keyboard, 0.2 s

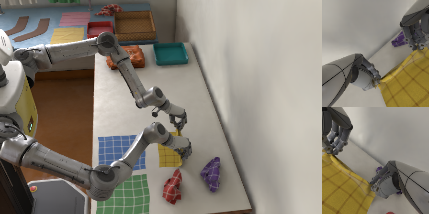R 126 1229 1005, 13 99 1, 98 -13 16, 0, tips 18 48 132, 27 59 136, 3 54 134, -11 51 131. L 114 1222 1181, 11 99 0, -99 11 4, 0, tips 18 -48 133, 26 -59 136, 6 -55 133, -11 -52 131. Base. Camera 1288, 1 68 74, 100 -2 0

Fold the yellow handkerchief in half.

R> a12 f4 q1 l2 L> a19 f3 l3
